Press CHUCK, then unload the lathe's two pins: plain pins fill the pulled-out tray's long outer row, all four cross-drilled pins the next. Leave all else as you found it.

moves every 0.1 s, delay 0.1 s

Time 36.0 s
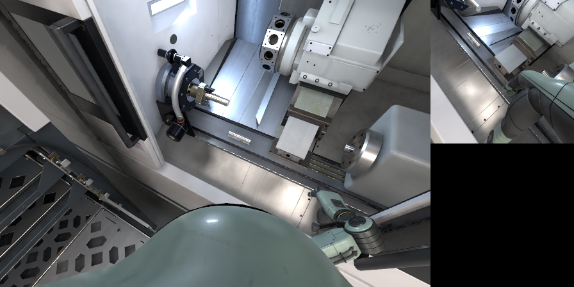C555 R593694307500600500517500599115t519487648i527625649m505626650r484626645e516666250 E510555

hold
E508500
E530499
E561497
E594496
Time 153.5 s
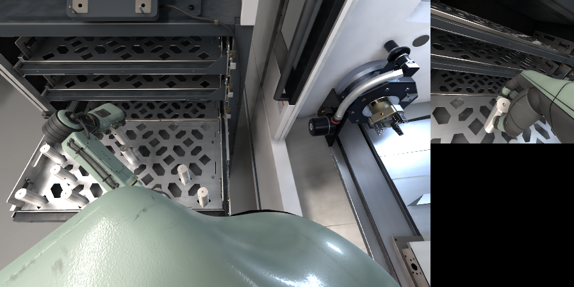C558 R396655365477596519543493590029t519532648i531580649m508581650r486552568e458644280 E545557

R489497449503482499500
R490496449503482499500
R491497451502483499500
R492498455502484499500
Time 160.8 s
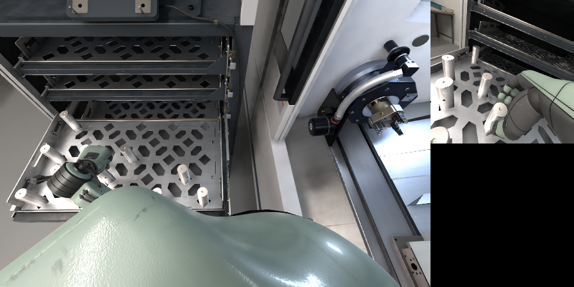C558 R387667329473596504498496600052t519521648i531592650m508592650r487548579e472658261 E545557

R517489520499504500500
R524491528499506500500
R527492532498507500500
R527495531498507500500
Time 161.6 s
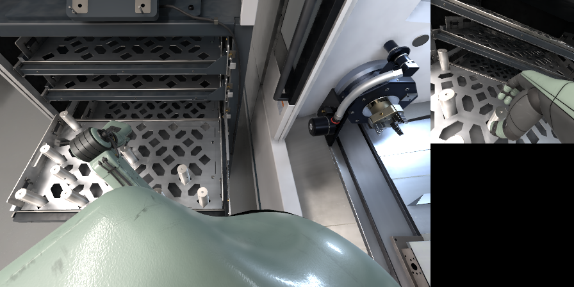C558 R405660350473596504514500599053t519520648i531592650m508592650r487548580e473656271 E545557

R502510503500501500500
R501505501
hold
hold
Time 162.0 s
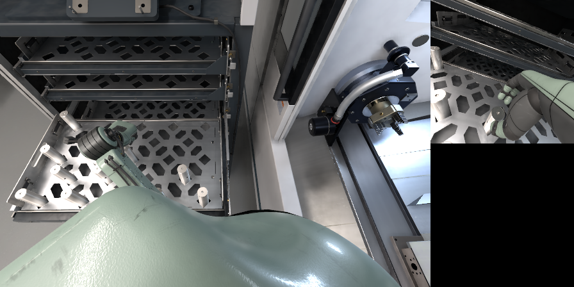C558 R407663352473596504516500599053t519520648i531592650m508592650r487548580e475657271 E545557

hold
R500506500
R500513501501500500500
R500519501
R500521500t500502500i500499500m500498499
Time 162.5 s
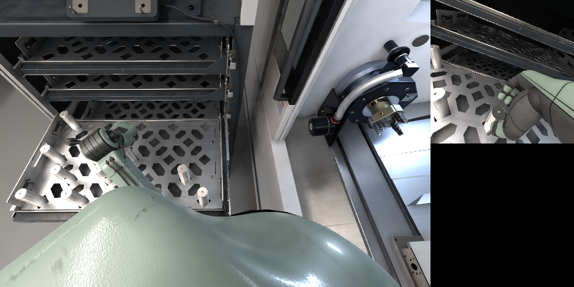C558 R407666352473596505516500599053t519520648i531592650m508592650r487548580e476657270 E545557

R500519500t500505500i500495500m500494499
R500515500t500508500i500492500m500491500
R500510500t500511500i500490500m500489500
R500506500t500510500i500489500m500489500
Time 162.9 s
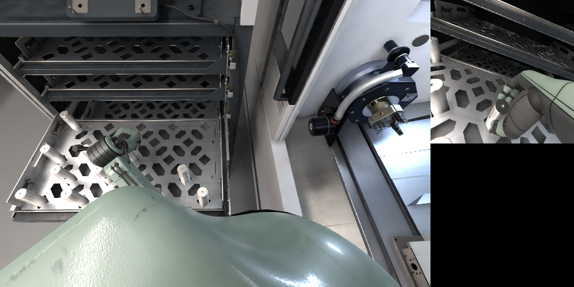C558 R407674352473596505516499599044t519524648i531588650m508587649r487548580e478659267 E545557

Rt500510500i500490500m500495500
Rt500503499i500500499m500499499
Rt501513496i499497498m500494497r500500497
Rt502523492i498492496m499489495r500500496
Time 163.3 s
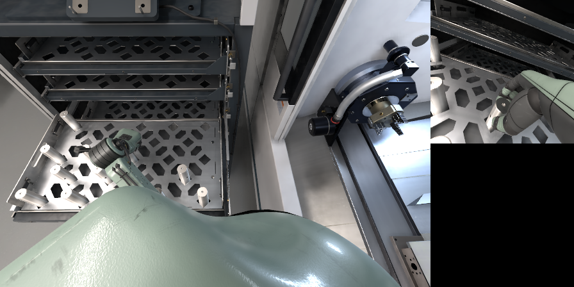C558 R407675353473596505516499599032t520530649i531581650m508581650r487548580e479659267 E545557

Rt501519495i499492498m500491497
Rm500490497r500500496
Rt501517496i499492499
Rr500500497
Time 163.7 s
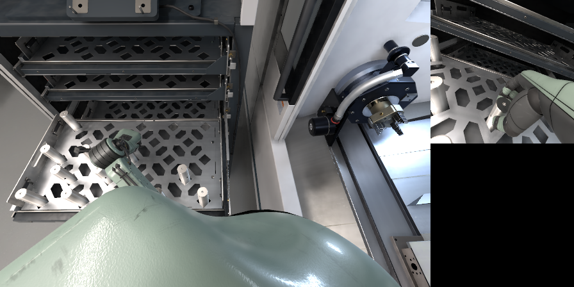C558 R407676352473596505516499599030t520531648i531581649m508581649r487549575e479659267 E545557

Rr500500497
hold
R500501500r500501497
hold
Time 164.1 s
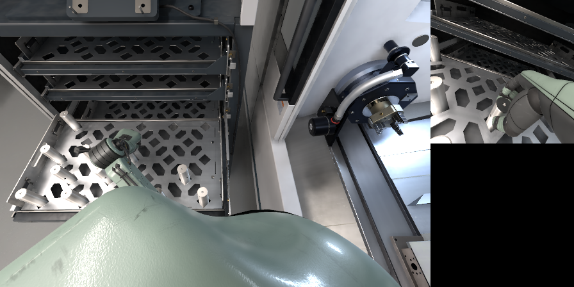C558 R407675352473596505516499599030t520531648i531580650m508580649r487549571e479659267 E545557

Rt501520495r499501498
Rt501518495r499501498
Rt501521495i499491498m499489497
Rt502523493i499490497m499488496r500502499
R500500500t502526492i499489497m499487495
R500497500r500501499
R500494500t501523493i498490497m500488496
R500489500t501519495i499492498m500490497
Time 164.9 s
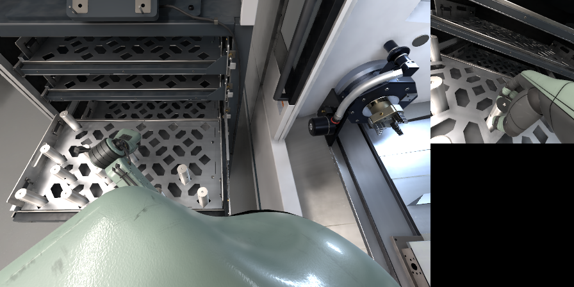C558 R407675352474596505516499599029t520531648i531580650m508580649r486552567e479659267 E545557

R500479500t502522494i499491498m500489496
R500467500t503525493i499490497m500487495
R503462497t503526492i498489497m500486494
R507469492501499500500t503528492i498486496m499484494
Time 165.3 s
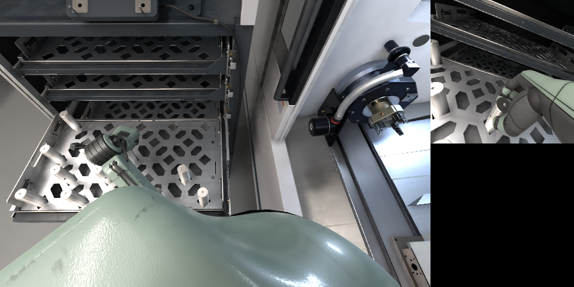C558 R407669352473596505516499599030t519531648i531580650m508581650r486552567e477658268 E545557

R513480484503497500500
R522489474505494500500
R529494466506493500500
R532495462506493500500
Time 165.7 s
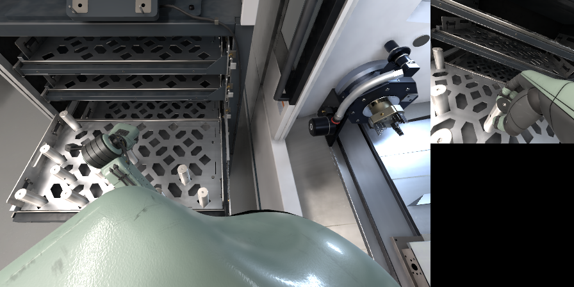C558 R414661344473596509510494599029t519531649i531579650m507580650r486552567e485662261 E545557

R529496465506493500500
R524498471505494500500
R517502480503495499500
R509507488
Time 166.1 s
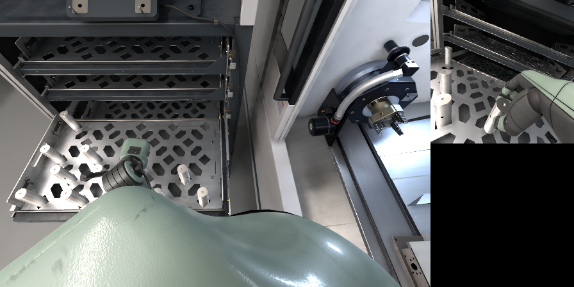C558 R425660332472595514501486599029t519531649i531579650m507579650r486552567e496665251 E545557

R504507495501499500500
hold
R501498499
hold
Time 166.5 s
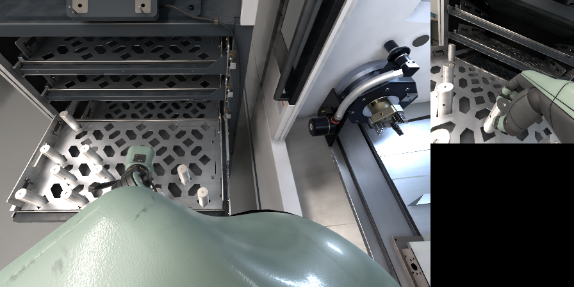C558 R427664329472595515498484599029t519531649i531579650m507579650r486552567e502666246 E545557

Rt504529491
hold
hold
R502497499
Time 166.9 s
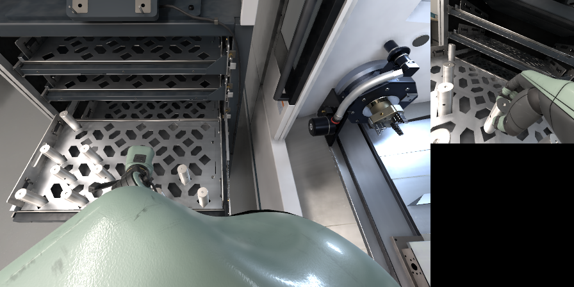C558 R427664329472595515498484599029t519531649i531579650m507579650r486552567e502666246 E545557

R503499498
R502500497
R501500495
R501500494
